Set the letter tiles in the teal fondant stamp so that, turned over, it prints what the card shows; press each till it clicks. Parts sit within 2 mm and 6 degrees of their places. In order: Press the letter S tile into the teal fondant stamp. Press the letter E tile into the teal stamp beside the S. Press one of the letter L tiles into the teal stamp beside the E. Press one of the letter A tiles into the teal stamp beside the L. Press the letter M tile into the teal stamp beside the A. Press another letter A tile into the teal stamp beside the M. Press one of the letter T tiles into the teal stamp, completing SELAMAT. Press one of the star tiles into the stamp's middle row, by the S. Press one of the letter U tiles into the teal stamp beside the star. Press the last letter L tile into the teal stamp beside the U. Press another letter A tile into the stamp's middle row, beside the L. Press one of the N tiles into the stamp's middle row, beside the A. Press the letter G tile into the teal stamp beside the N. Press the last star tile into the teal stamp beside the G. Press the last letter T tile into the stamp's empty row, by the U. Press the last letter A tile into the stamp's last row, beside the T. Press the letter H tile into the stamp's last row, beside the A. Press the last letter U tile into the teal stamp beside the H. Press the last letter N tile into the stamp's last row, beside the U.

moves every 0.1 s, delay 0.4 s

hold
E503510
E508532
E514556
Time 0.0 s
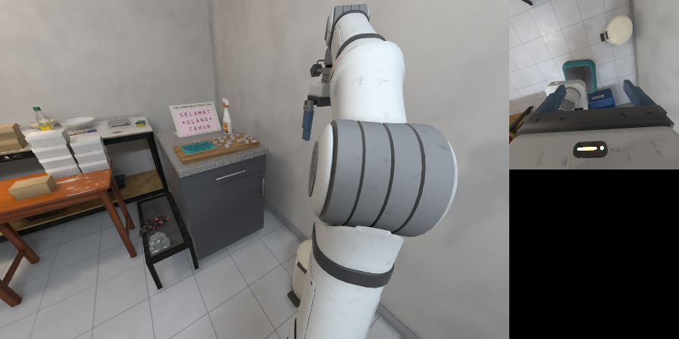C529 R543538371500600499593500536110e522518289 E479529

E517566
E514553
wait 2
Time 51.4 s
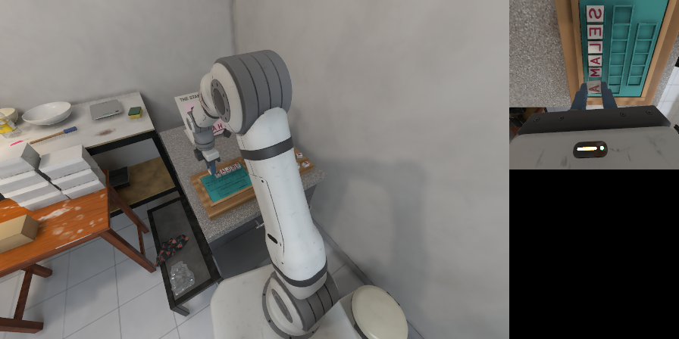C546 R452636384500600500556500417025e494525319 E483546

hold
hold
R500505500
R500510500
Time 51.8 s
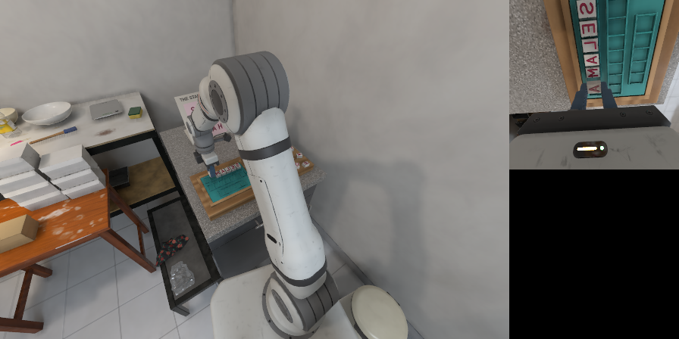C546 R451638383500600500552500415025e494526319 E483546

R500511500
R500509500
R500510500
R500513500
R500511500
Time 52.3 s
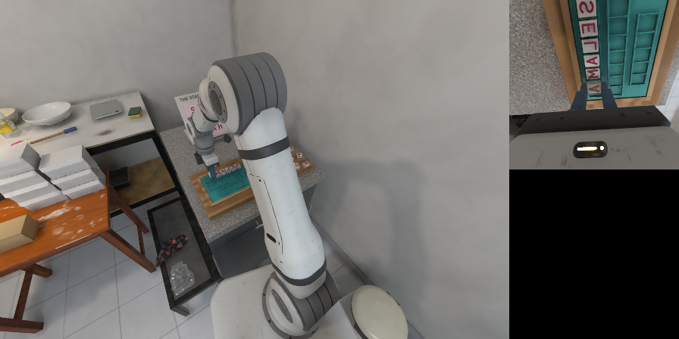C546 R451641384500600500552500415025e493526320 E483546

hold
R500506500
R500502500
R500501500
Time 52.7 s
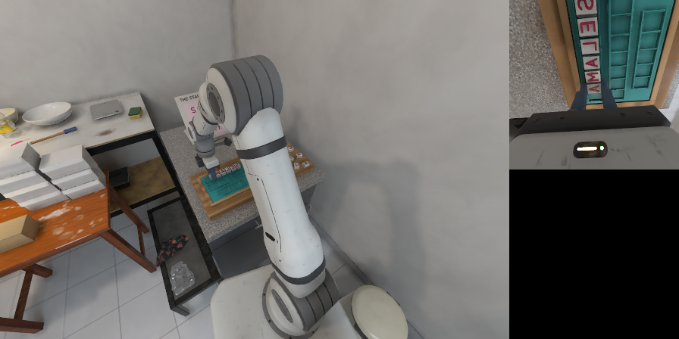C546 R451644384500600500552500415025e492527322 E483546

hold
hold
R500501500500500500510
R500501500500500500509
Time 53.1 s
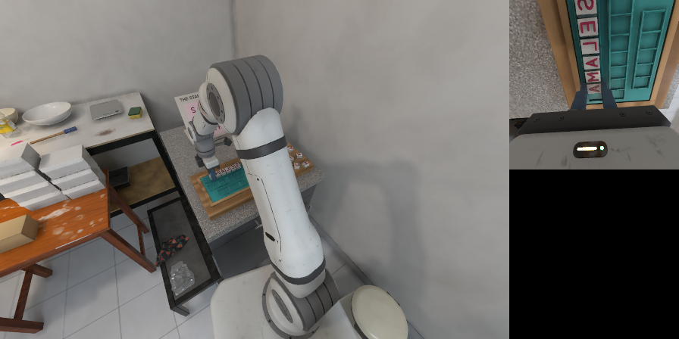C546 R451643384500600500552500415025e492527322 E483546

hold
hold
R500494499
R500484500
R506479500500501500500
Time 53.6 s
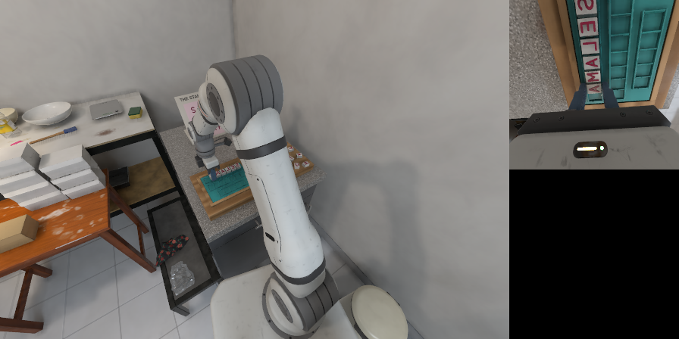C546 R451644384500600500552500415033e492527322 E483546

R516483500
R531489499500502500500
R547492499500503500500
R558494499500503500500
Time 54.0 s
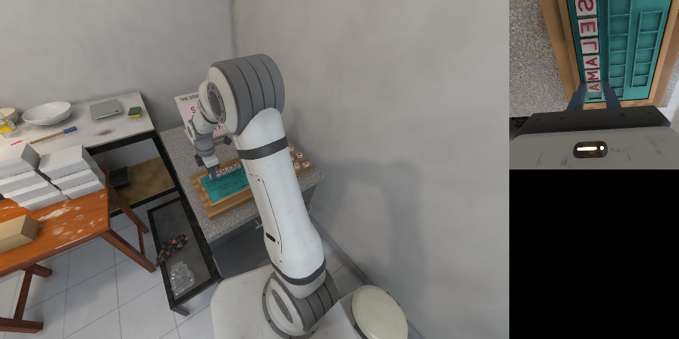C546 R451641383500600500552500415034e493526320 E483546

R561497499500504500500
R560499499500504500500
R560501500500503499500
R559503500500503499500
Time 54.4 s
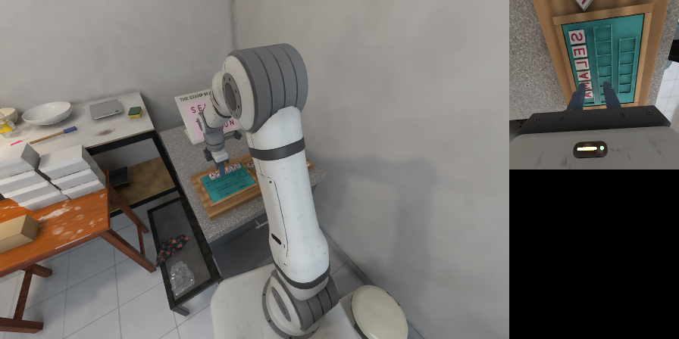C546 R464635383500600500549500413034e501522316 E483546

R557505499500504499500
R547507499500503499500
R533508500500502499500
R518508500
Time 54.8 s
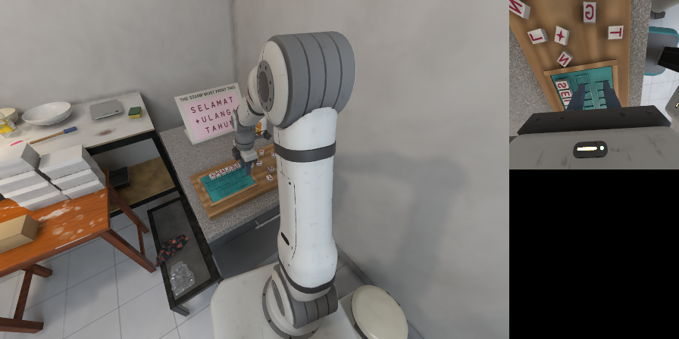C546 R490634383499600500545500411034e511518312 E483546

R507507500
R502505500
R500503500
hold
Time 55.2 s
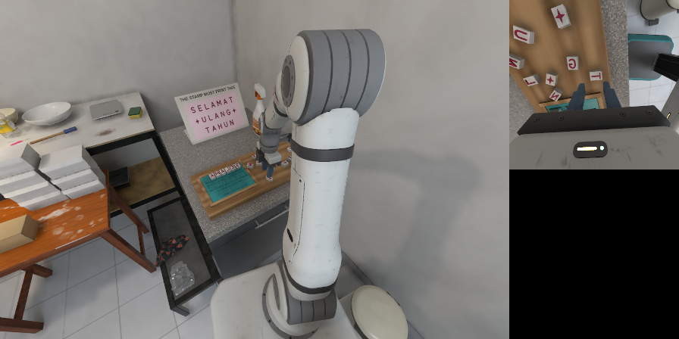C546 R510637383499600500541500409034e518518311 E483546

hold
hold
R500506500
R500512500500499500500
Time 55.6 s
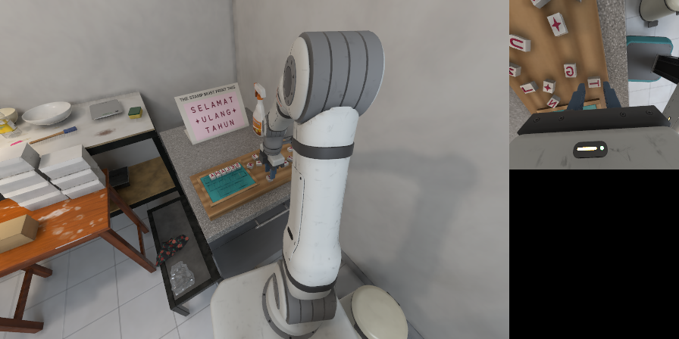C546 R512639383500600500541500409034e518518313 E483546

R500513500
R500511500
R500506500
R500503500500500500466
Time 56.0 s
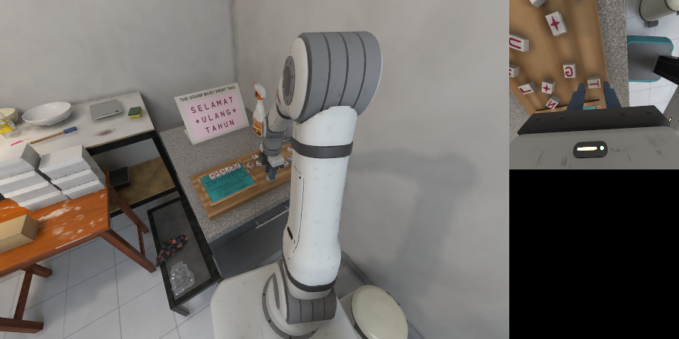C546 R512641383500600500541500409034e518519313 E483546

hold
hold
hold
R500498500
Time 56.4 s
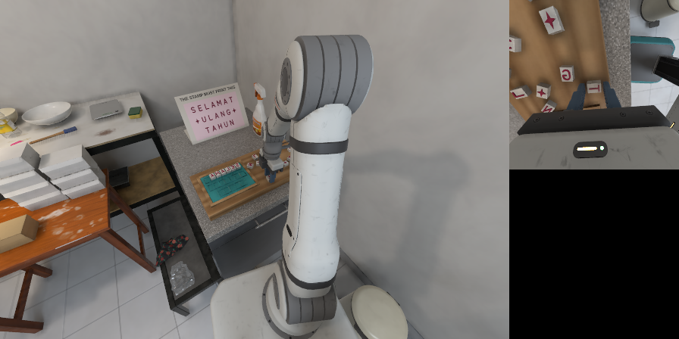C546 R512645383500600500541500409034e518520316 E483546

R500489500
R499480500500499500500
R494476500500491500500
R487479499500481500500
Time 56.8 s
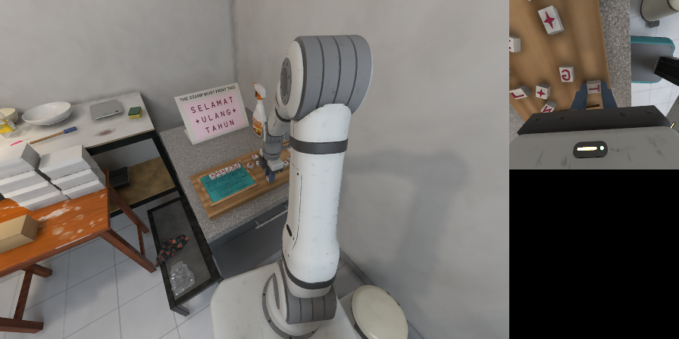C546 R512645383500600500541500409025e518520317 E483546

R477486499500467500500
R469492499500456500500
R465496499500451500500
R465497498499450500500
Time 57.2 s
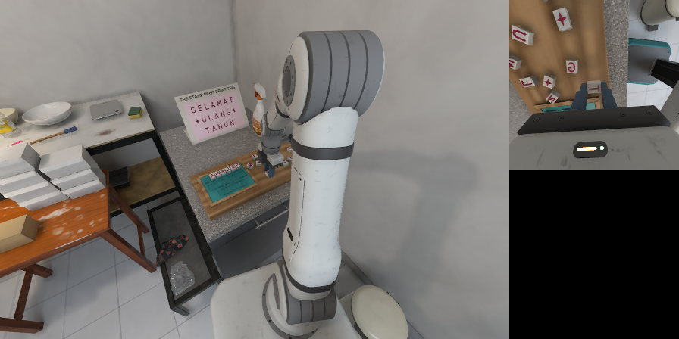C546 R510637383500600500550500413025e518518312 E483546

R465497498499450500500
R465498499500450501500
R466499499500450501500
R466499499500450500500
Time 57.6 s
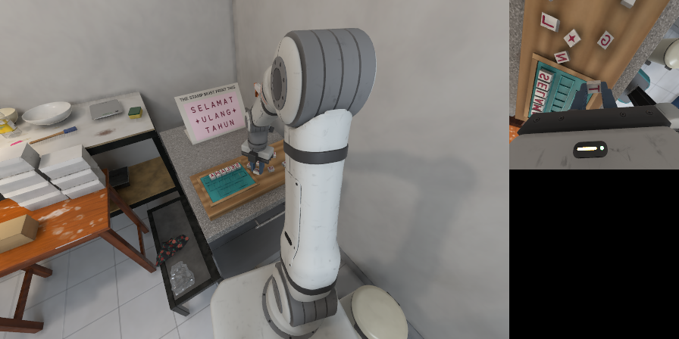C546 R497634382500600500592500461025e514517310 E483546

R465500499500450500500
R465501498500450501500
R466501499500450501500
R466501499500450500500
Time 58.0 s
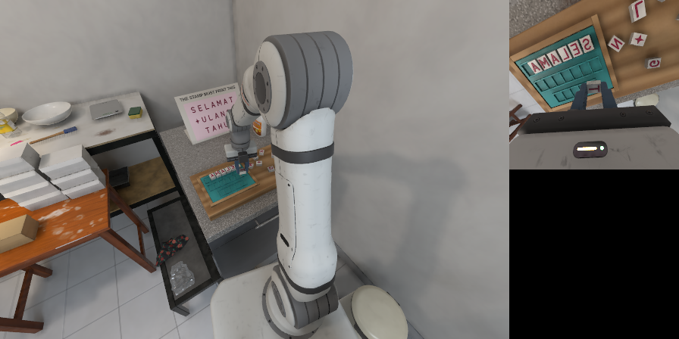C546 R482633382500600499594500535025e509518311 E483546

R465502499500450500500
R465503499500451501500
R467504498500452501500
R469504498500455501500
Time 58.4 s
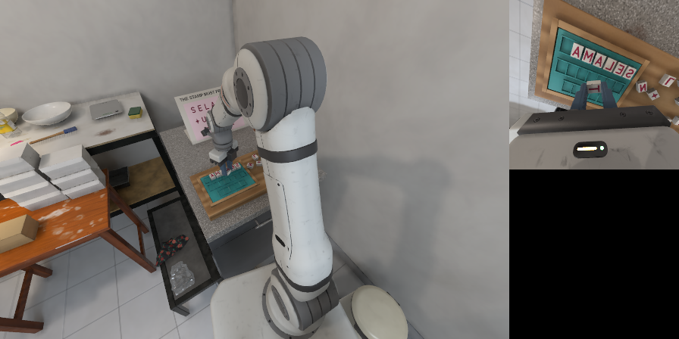C546 R467633381500600499544500590025e503520313 E483546

R476505499501466500500
R486507500501479500500
R494508500500490501500
R498507500
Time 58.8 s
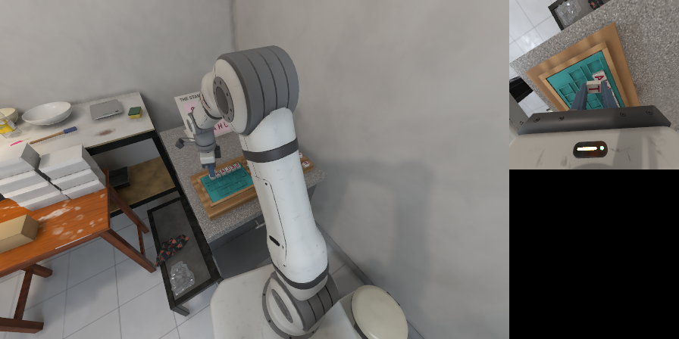C546 R452635381500600499473501596025e496523316 E483546

R500504500
hold
hold
R501505500
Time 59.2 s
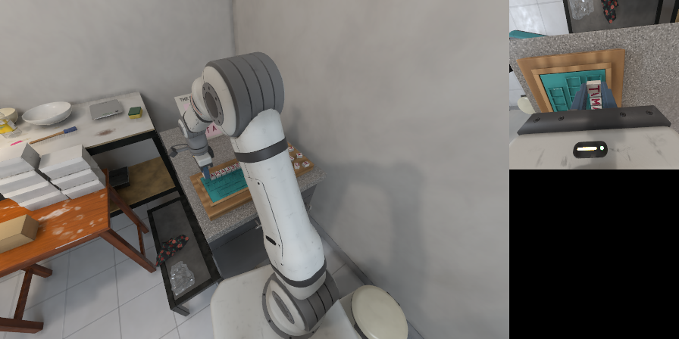C546 R446638380500600499448500585025e492526318 E483546

R501510500
R501511500
R500509500
R500511500
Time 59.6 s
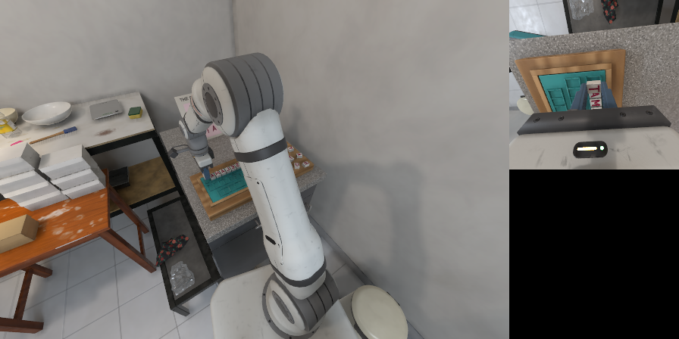C546 R446639381500600500448500586025e491526318 E483546

R500513500
R500512500500500499500
R500511500
R500507500
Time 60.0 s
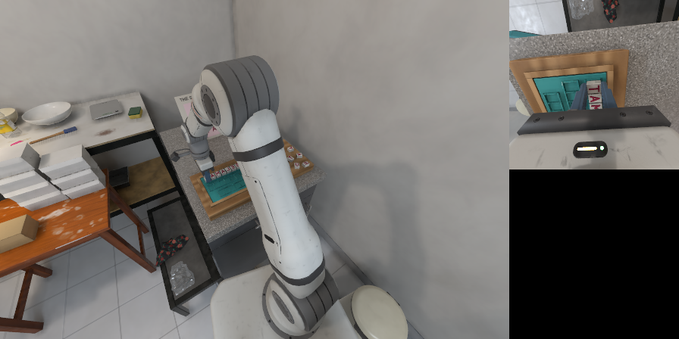C546 R446643381499600499448500586025e490527320 E483546

R500503500
R500502500
hold
hold
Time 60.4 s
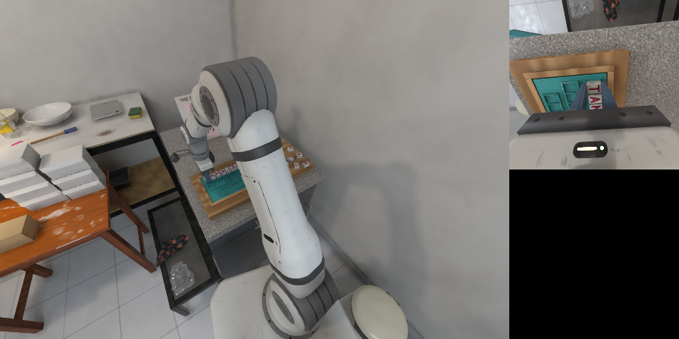C546 R446644381500600500448500586025e489528321 E483546

R500502500500500500510
R500502500500500500509
hold
hold
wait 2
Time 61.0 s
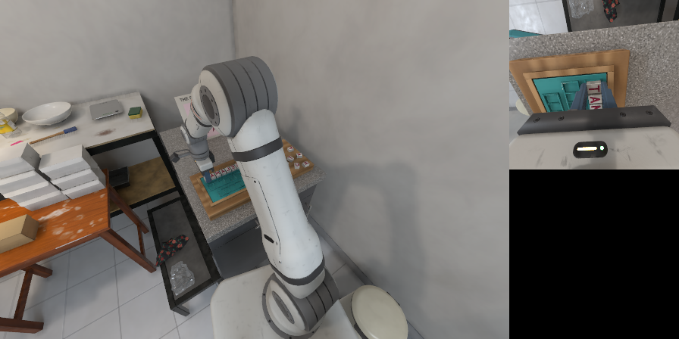C546 R446644381500600500448500586025e490527320 E483546

R500494500
R500484500
R506479501500503500500
R516482504500508500500
R531489509500515500500
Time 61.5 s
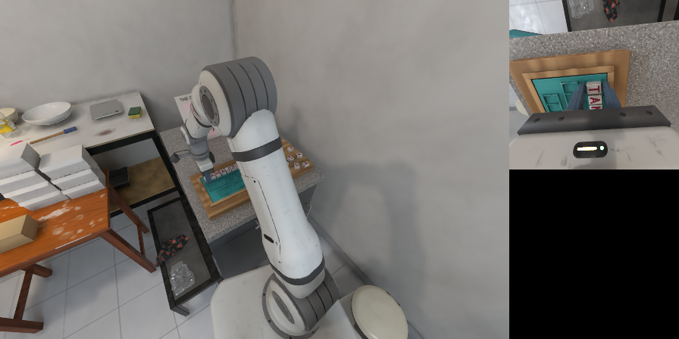C546 R446644380500600500448500586034e490528320 E483546

R546493514500523500500
R556495516500529500500
R559496517500530500500
R559497517500530500500
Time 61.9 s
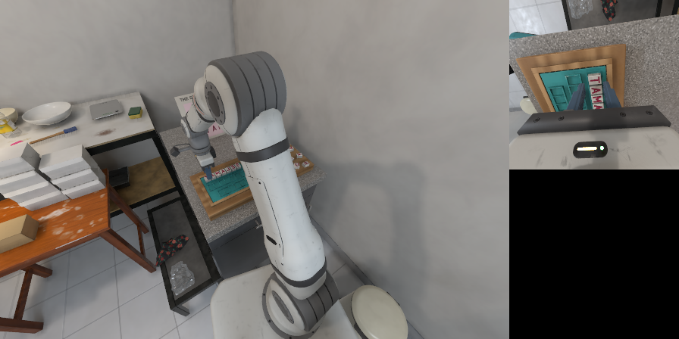C546 R450637381500600500453500588034e493525318 E483546

R559498517500530499500
R559499517500530499500
R558501517500530499500
R559502518500530499500
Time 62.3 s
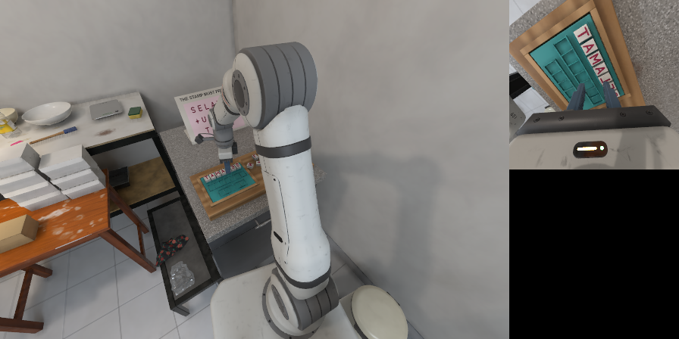C546 R472635388500600500490500600034e503522318 E483546

R559503518500530499500
R558503517500529499500
R555504516500528499500
R546505513500523500500
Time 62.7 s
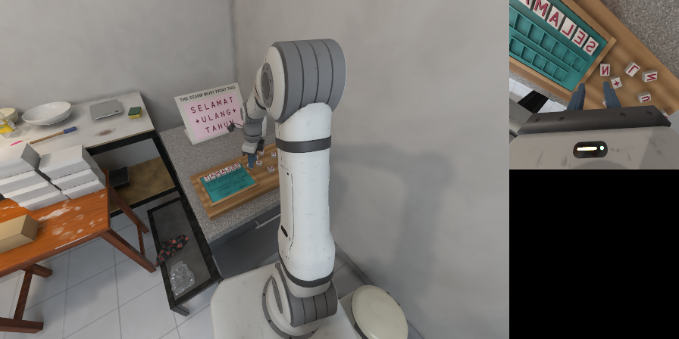C546 R497634395500600500535501594034e513522320 E483546

R532507509501516500500
R517507505501509499500
R506507502
R501505501
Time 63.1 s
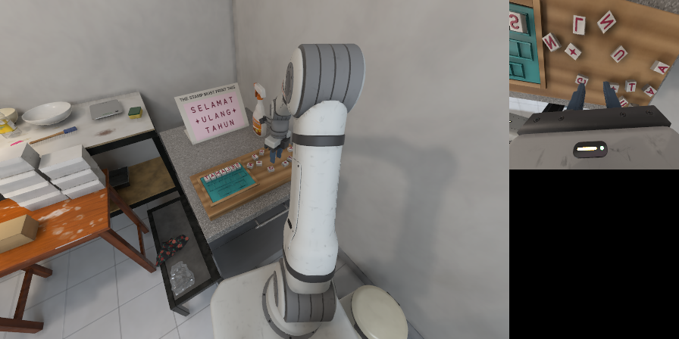C546 R522636402500600499571501570034e522524325 E483546

R500503500500500500500
hold
hold
hold
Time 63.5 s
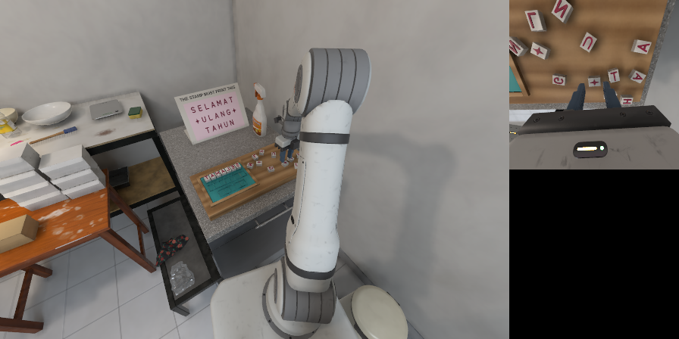C546 R531639405500600500582500558034e526526328 E483546

R500506500
R500511500500501500500
R501513500
R500511500
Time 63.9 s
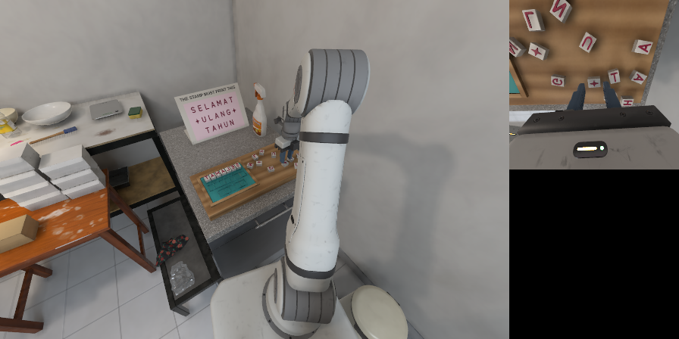C546 R531639405500600500582500558034e526526328 E483546

R500507500
R500503500500500500466
hold
hold
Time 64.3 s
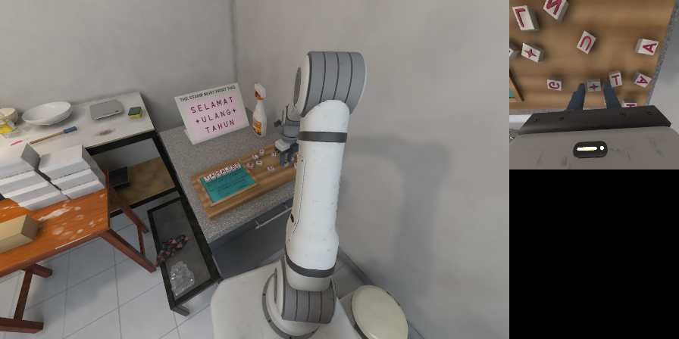C546 R531644405500600500582500557034e526527330 E483546

hold
R500498500
R500489500
R498480499500498500500
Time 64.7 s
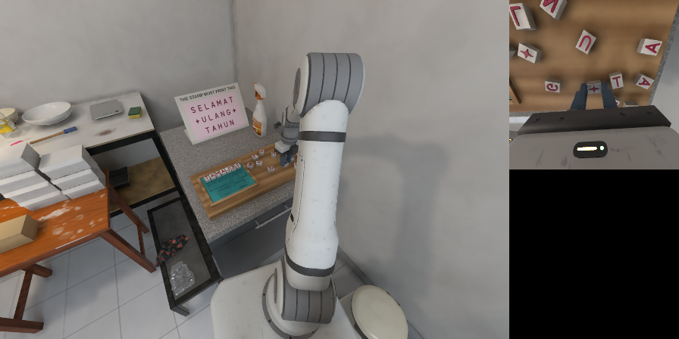C546 R531645405500600500582500557025e526528331 E483546

R491476496500492500500
R482477494500484500500
R469484490499472500500
R458492486499462500500
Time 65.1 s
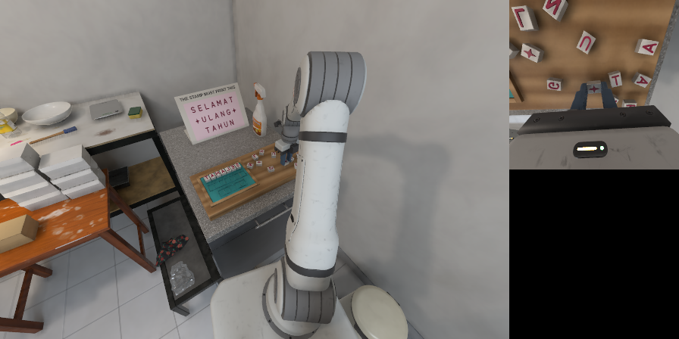C546 R531642405500600500582500557025e526527330 E483546

R452496484500458500500
R452498484500457500500
R453500484500457500500
R453502485500458501500
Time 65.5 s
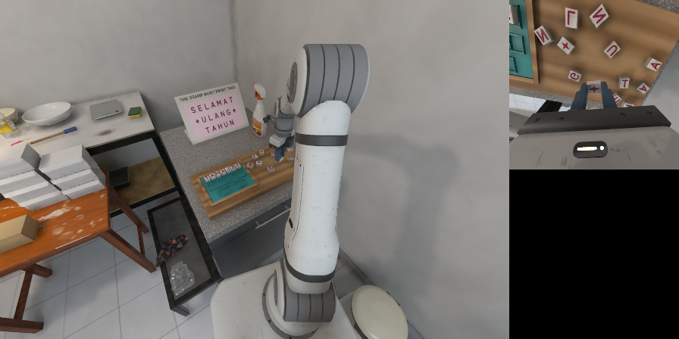C546 R521634402500600499560500580025e522524324 E483546

R454503485500459501500
R458505486499462501500
R469507490500471500500
R481509494500482500500
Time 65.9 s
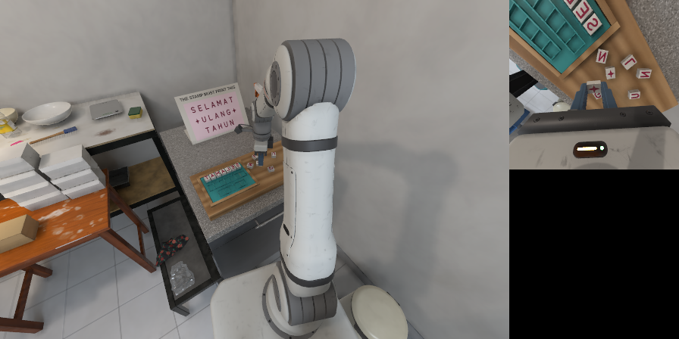C546 R500634395501600500500500600025e515521319 E483546

R491508497500492501500
R497507499
hold
R501501500500500500500
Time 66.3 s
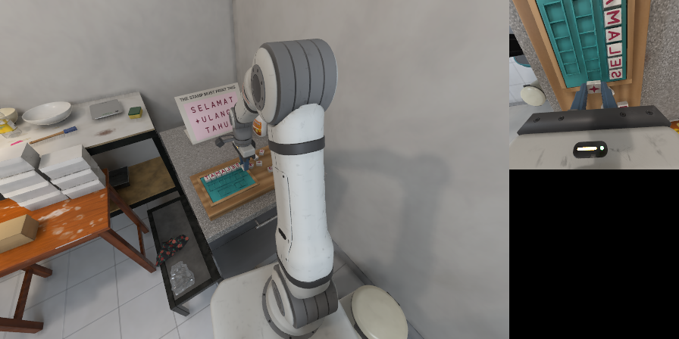C546 R485636390501600500452501588025e508521318 E483546

hold
R500500500
hold
R500505499
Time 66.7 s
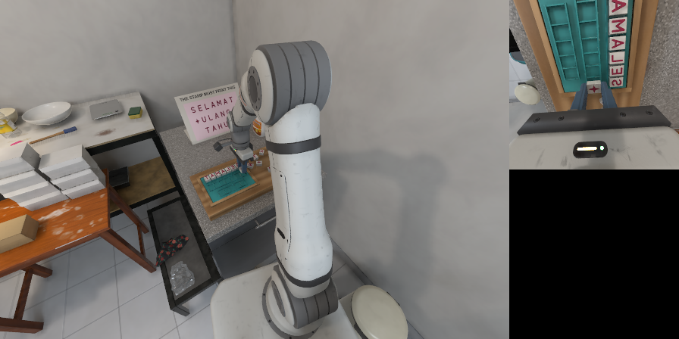C546 R483639389500600500448500586025e507522319 E483546

R500510499
R500510500
R500509500
R500511500
R500513500
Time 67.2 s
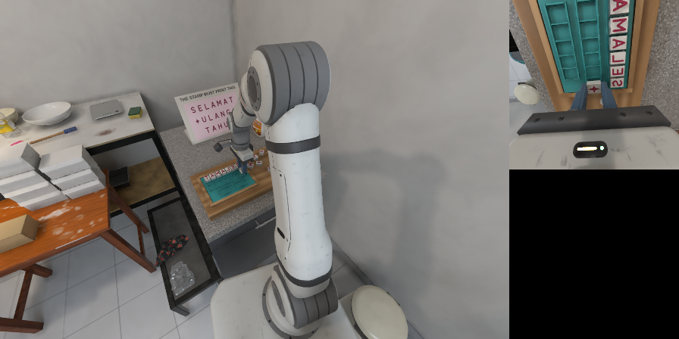C546 R483640389500600500448500586025e507522320 E483546

R500512500
R500511500
R500507500
R500503500
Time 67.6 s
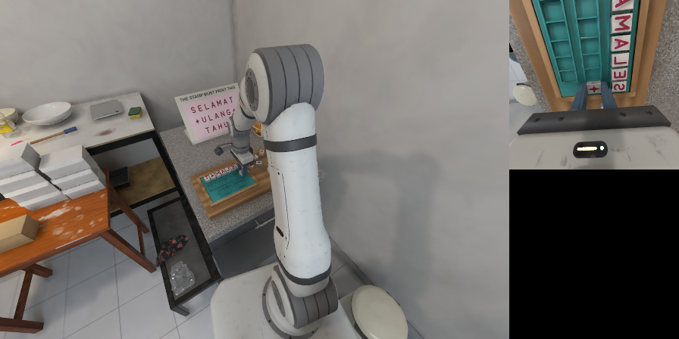C546 R483643390500600500448500586025e506524322 E483546

R500502500
hold
hold
R500502500500500500510
